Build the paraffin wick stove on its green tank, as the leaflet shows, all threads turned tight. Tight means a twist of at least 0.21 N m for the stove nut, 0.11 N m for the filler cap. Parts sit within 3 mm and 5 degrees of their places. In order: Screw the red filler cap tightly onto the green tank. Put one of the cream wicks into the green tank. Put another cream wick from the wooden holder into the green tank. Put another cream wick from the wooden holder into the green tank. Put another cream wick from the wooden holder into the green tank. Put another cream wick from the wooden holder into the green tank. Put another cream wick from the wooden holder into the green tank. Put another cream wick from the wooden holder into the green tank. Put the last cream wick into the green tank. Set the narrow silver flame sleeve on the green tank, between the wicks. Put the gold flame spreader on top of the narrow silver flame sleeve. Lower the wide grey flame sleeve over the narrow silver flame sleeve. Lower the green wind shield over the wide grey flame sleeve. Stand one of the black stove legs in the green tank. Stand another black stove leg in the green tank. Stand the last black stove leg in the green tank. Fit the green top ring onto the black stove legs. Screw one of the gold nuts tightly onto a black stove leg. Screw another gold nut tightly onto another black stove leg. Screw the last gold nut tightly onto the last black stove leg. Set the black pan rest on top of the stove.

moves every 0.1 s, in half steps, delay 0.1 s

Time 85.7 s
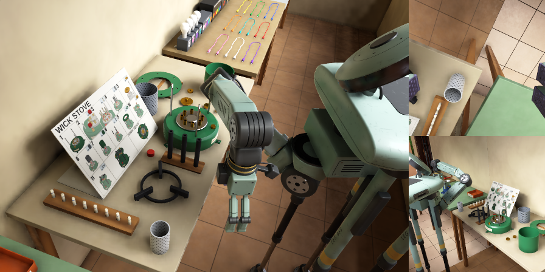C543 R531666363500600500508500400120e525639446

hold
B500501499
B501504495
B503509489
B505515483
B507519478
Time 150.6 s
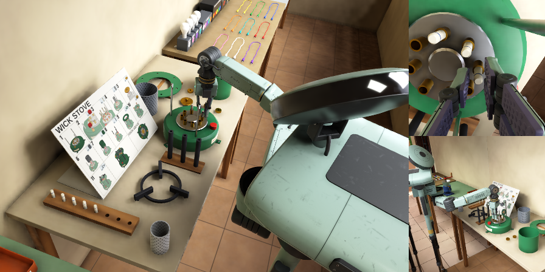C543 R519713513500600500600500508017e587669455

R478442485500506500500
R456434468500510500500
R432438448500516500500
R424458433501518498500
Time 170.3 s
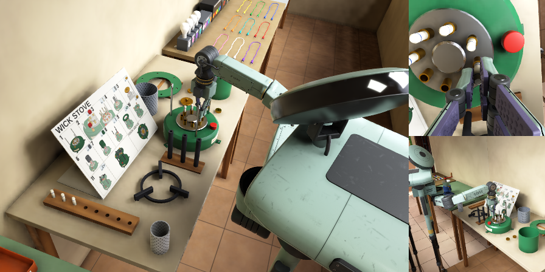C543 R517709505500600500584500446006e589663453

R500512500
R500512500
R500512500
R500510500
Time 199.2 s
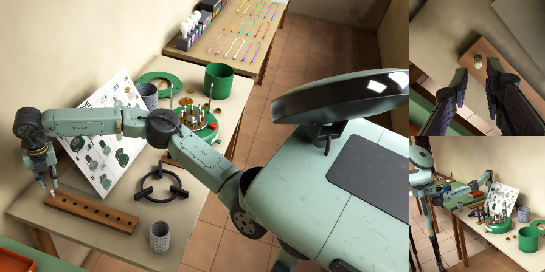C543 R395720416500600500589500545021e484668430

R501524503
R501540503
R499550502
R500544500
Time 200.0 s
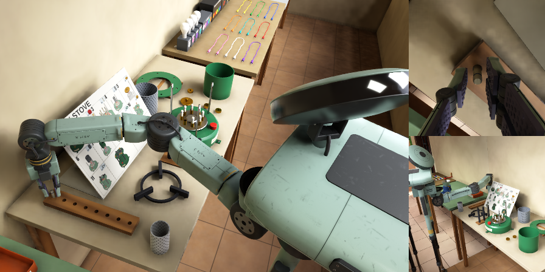C543 R395731416500600500589500545021e484673432

R500500500500500500478
hold
hold
hold
hold
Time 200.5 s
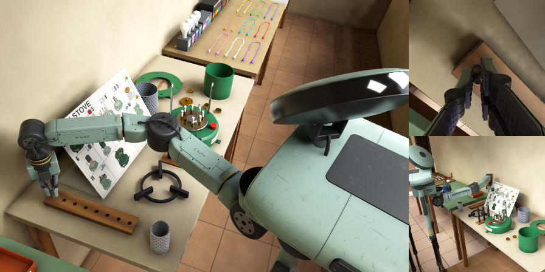C543 R395731416500600500589500545007e484673432

hold
hold
hold
hold
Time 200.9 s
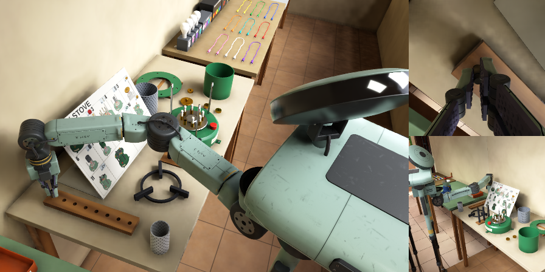C543 R395731416500600500589500545006e484673432

hold
R500488500
R500472500
R500446500
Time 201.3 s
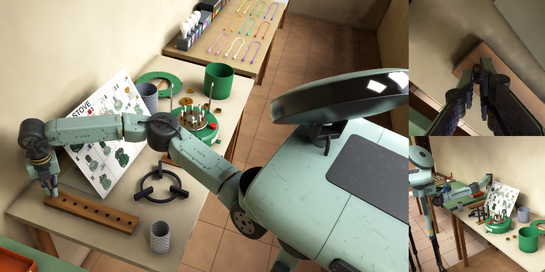C543 R395730416500600500589500545006e484673432

R500426500
R502404501
R507394499500502500500
R515390501500504500500
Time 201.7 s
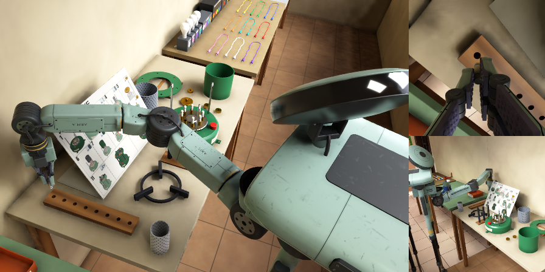C543 R396714416500600500589500545006e484666430

R530396503501508498500
R556410509501516498500
R578432517500522500500
R594454530500526500500e584474566
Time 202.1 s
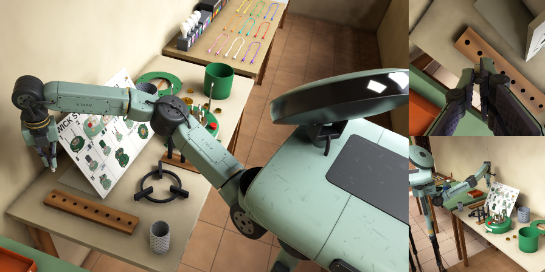C543 R404694417500600500593500538006e489655430

R603476540498526499500
R603498549497524496500
R599508556499524497500
R596512563499524497500
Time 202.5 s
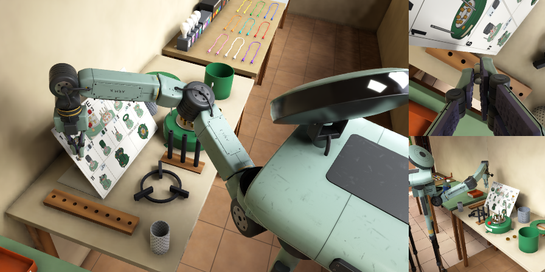C543 R424689425499600500598501521006e507651444

R593512566498520499500
R590514572498520499500
R587514573499518497500
R587514577499518497500
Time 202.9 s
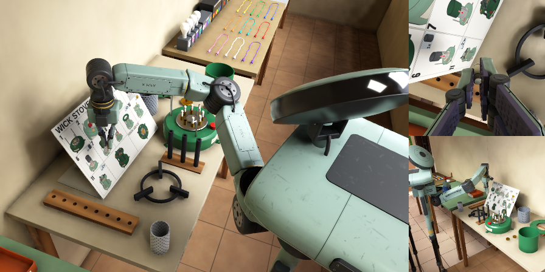C543 R443692439499600500600501506006e527651453

R583514577500516500500e587516522
R583514582500516500500e584518518
R578512579501514498500e574516511
R578512584501516498500
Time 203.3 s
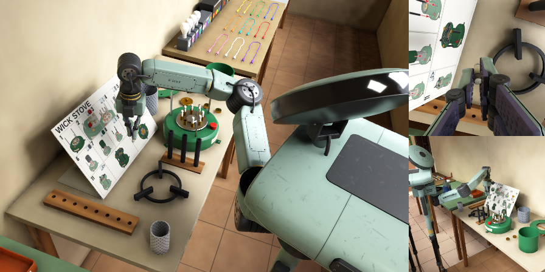C543 R460694455499600500600501495006e546654458

R578512584500516500500
R575512584500514500500
R575512584501512498500
R574514586501512498500
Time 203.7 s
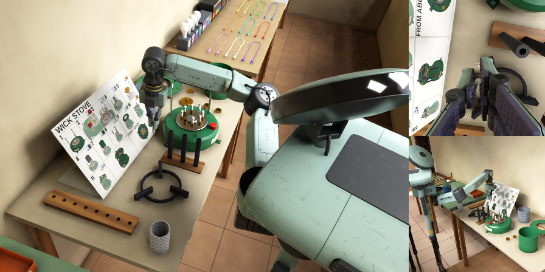C543 R475697472499600500599501484006e561657459

R572512585500514500500
R573514588500514500500
R570514586501512498500
R566520585501510498500
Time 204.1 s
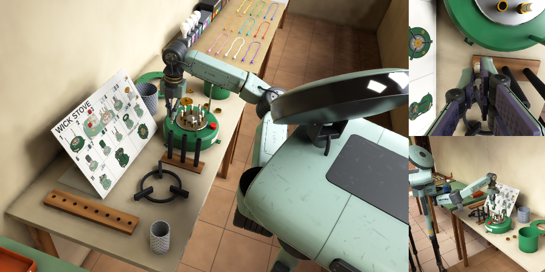C543 R490699490499600499597500475006e571659458

R561524578501510498500
R544528556502508501500
R524528529
R506520510
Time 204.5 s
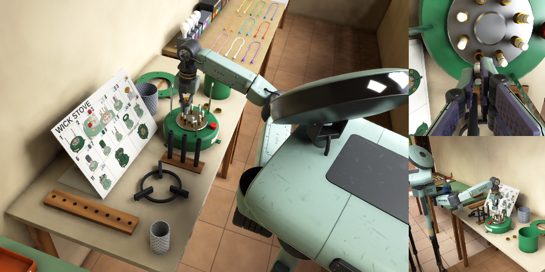C543 R501704504499600499595500469006e576662458

hold
hold
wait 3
R500502500
R500506500
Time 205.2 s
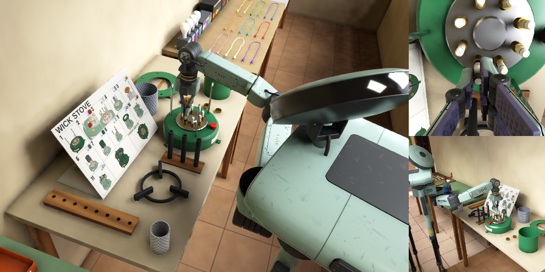C543 R501706504500600500595500469006e577664458

R500510500
R500512500
R500512500
R500512500
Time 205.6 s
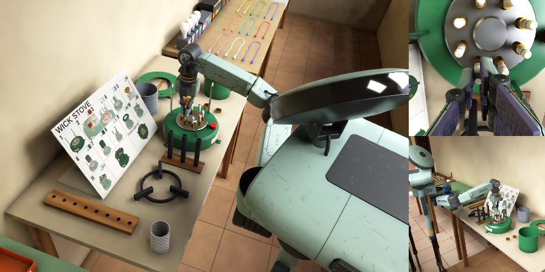C543 R501708504500600500595500470006e577664458

R500512500e501512503
R500512500e501512503
R500512500e501510503
R500512500
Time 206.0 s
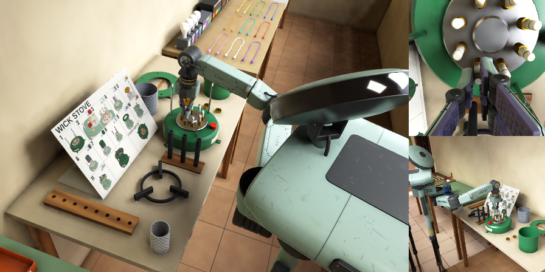C543 R501710504500600500595500469006e577666458

R500512500
R500512500
hold
hold
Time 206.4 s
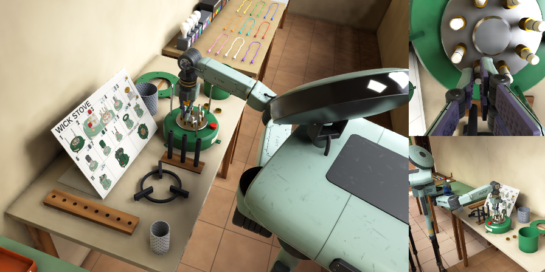C543 R501713504500600500595500469006e578668458

R500502500
hold
R500502500501500498511
hold
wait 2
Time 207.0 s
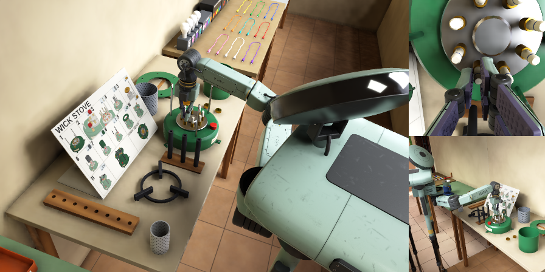C543 R501713504500600501595500469010e578667459

hold
hold
hold
hold
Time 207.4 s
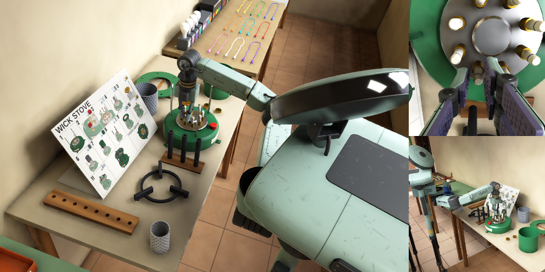C543 R501713504500600500595500469017e578668459

hold
hold
hold
hold
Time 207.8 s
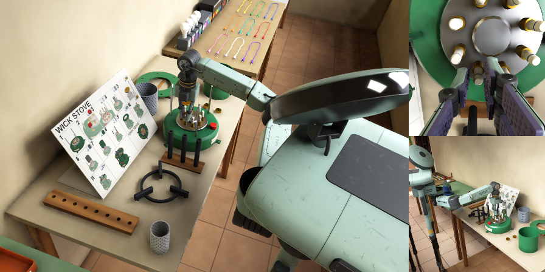C543 R501713504500600500595500469017e578668459

hold
R500484500
R497466496500500500540
R477446487500498500540
R454440471500494500540
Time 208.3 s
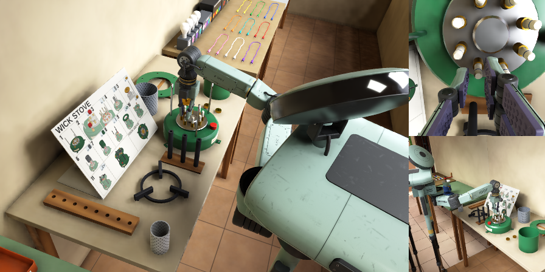C543 R501709504500600500595500469021e577666458

R433450450500490500540
R424468433500488500540
R428482419498488499534
R435484409498486499500
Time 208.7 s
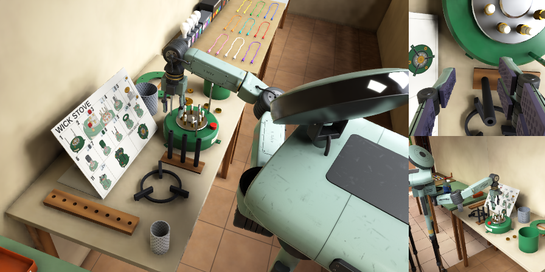C543 R487700493500600501597500476054e569660459

R446490399499486502500
R459496396499488502500
R471502393499490502500e491498500
R476506387498490499500e493500501
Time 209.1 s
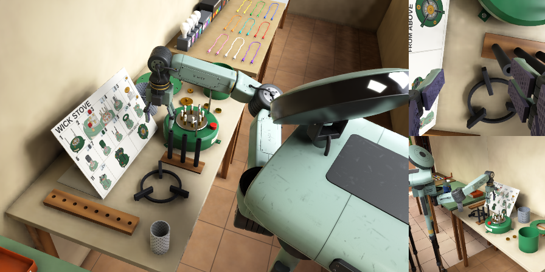C543 R477698473500600500599500485074e565657459

R487510388498490499500
R494510386498490499500
R501512387497492501500
R501512385497492501500
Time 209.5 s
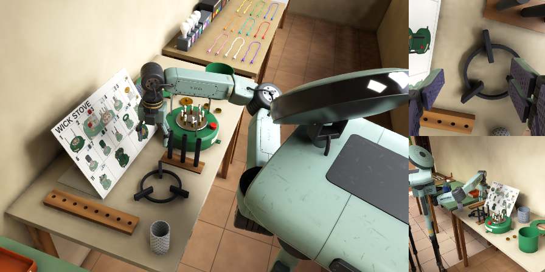C543 R475700449501600501600500492074e563656458

R507512388498492499500
R510514385498492499500
R513512389497492501500e480494499
R516512388497492501500e474492499
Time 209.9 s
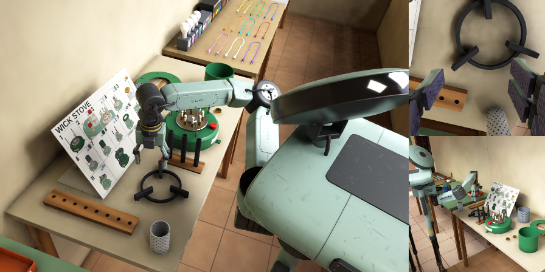C543 R476703426500600501600500497074e560654458

R520512388498492499500e469486496
R522512389500494500500e455500501
R525512388498494499500e440512505
R525512388497494501500e436502499
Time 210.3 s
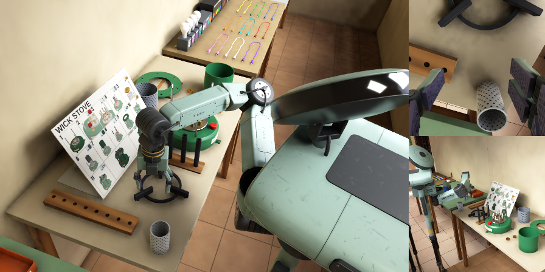C543 R481705403500600501600500502074e554652457

R525512392497494501500e440480487
R527512398498494499500e429488486
R519508423498496499500e430510493
R513506449e446516497
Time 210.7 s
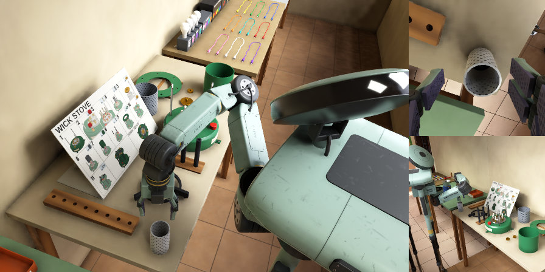C543 R486707382500600501600500507074e541650455

R506502474498498499500e474508499
Re493502501
hold
hold
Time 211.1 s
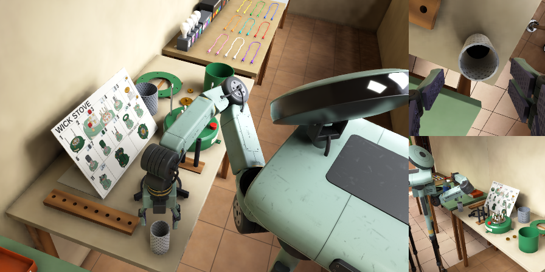C543 R487708377500600500600500508074e533651455

R501516503
R503532504
R503552504
R502560501
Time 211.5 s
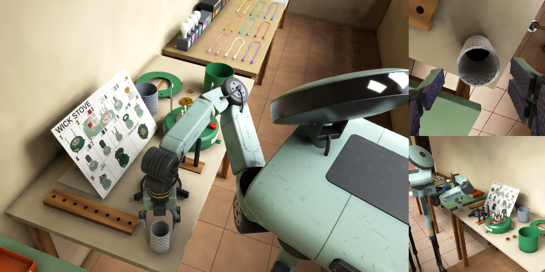C543 R487712378500600500600500508074e533652455

R503554499
R502534501499500502500
R500514500
R500504500
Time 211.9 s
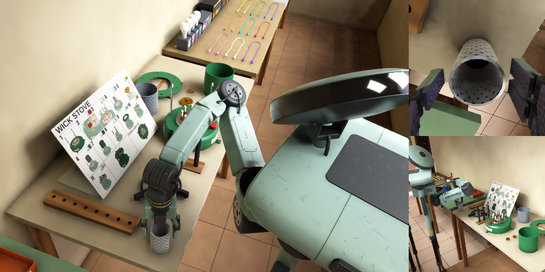C543 R488722378500600500600500508074e532655456

hold
hold
R500500500500500500460
R500500500500500500460
R500500500500500500460
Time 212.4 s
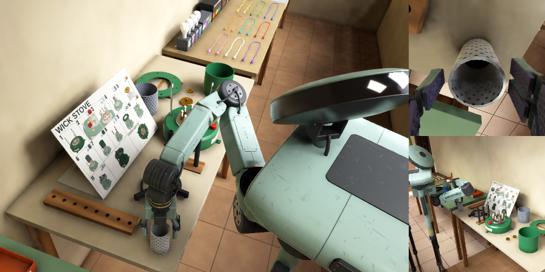C543 R488722378500600500600500508072e533655456

R500500500500500500460
R500500500500500500460
R500500500500500500490
R500500500500500500490
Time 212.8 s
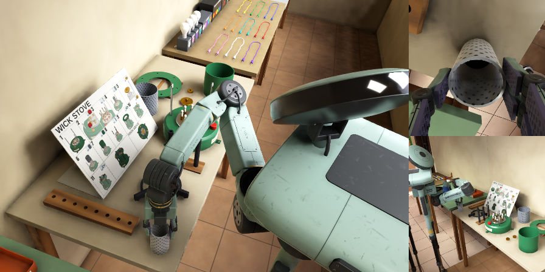C543 R488722378500600500600500508057e533655456

R500500500500500500490
hold
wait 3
R500482504
R500466513
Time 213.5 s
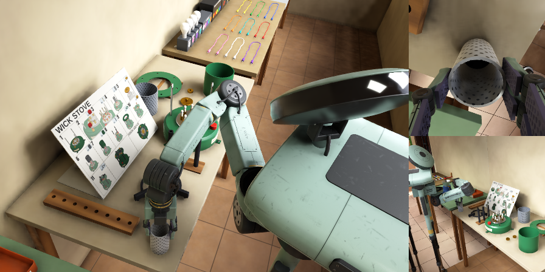C543 R488722378500600500600500508056e533655456

R503450541e548508512
R503444572e575520518
R506444594e591528519
R507448605e591530514
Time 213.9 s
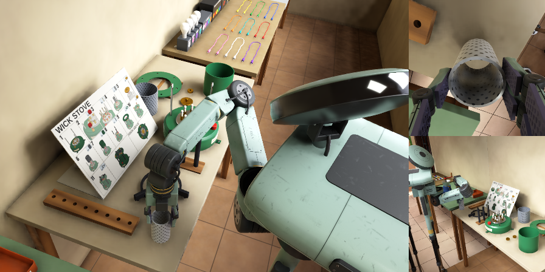C543 R488713386499600499600501508056e542657459

R508450608e588522506
R508452608e590492492
R508452608e584476482
R508452608e578464475
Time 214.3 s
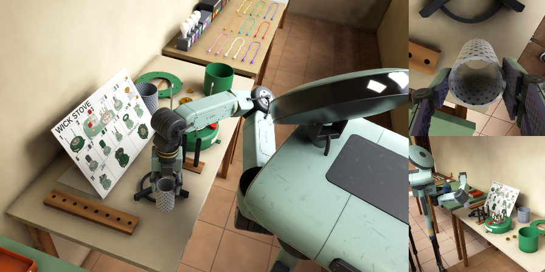C543 R490702407500600499600500508056e561661460

R509452606e560478480
R510452609e544484483
R508452608e539474479
R509452611e532470480
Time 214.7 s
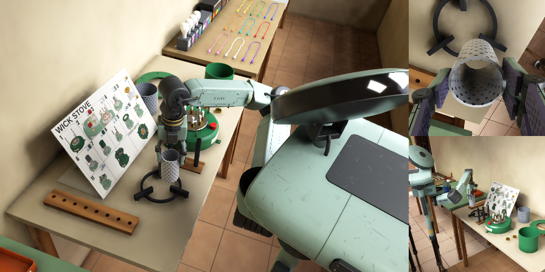C543 R492692429500600499600500508056e574657456

R511452607
R513454608
R514460611e504484491
R516470612e502472486
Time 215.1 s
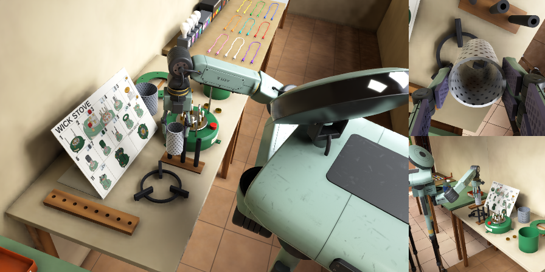C543 R494682451500600499600500508056e579653454

R518478615
R519488618
R519496618
R523500615
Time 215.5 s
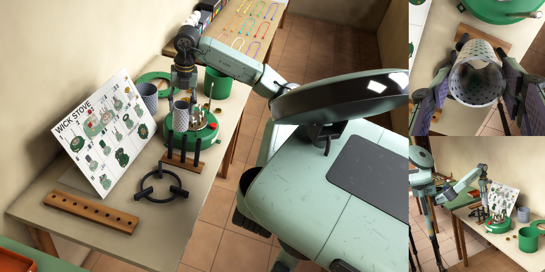C543 R498677475500600499600500508056e579650452

R525504614
R529514611
R532530604
R535542594
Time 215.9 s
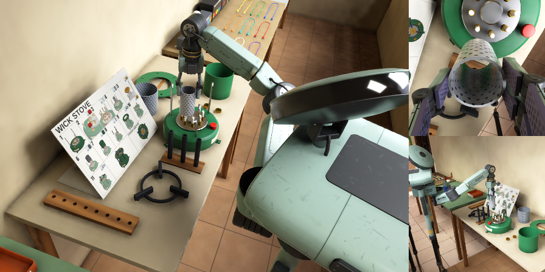C543 R503678497500600499600501508056e574652455

R526544566
R513538537
R504524515
hold
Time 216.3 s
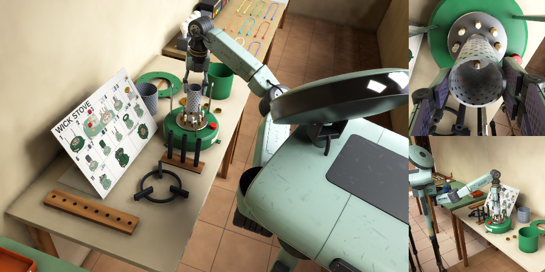C543 R509686512500600499600501508056e573656457

hold
hold
hold
R496510498
R496522498e504500500
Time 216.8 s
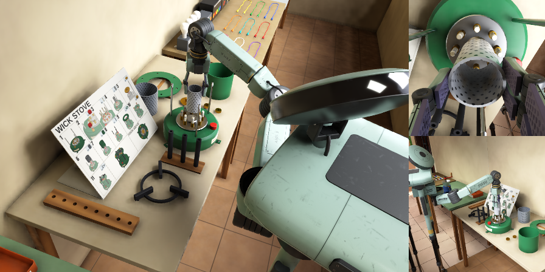C543 R509687512500600500600500508056e573657457

R498544499e512500497
R500556500
R500554500
R500538500
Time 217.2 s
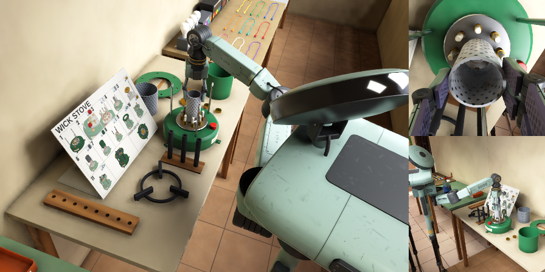C543 R509695512500600500600500508056e575658456

R500524500
R500516500
R500508500
hold
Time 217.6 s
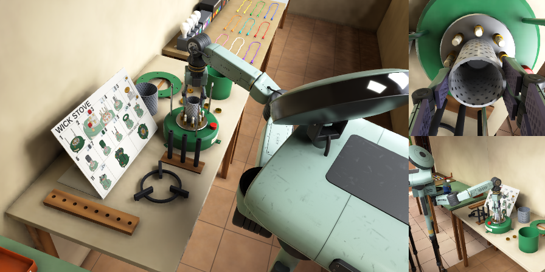C543 R509701512500600500600500508056e577661457

hold
R500502500500500500512
hold
R500500500
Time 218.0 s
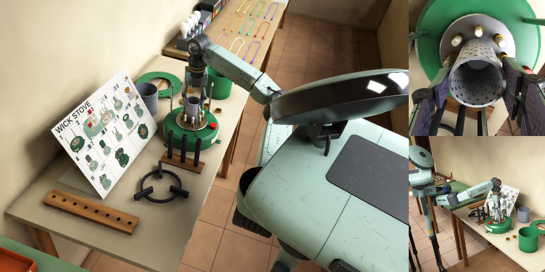C543 R509702512500600500600500508058e577661457

hold
hold
hold
R500484500
R499464497
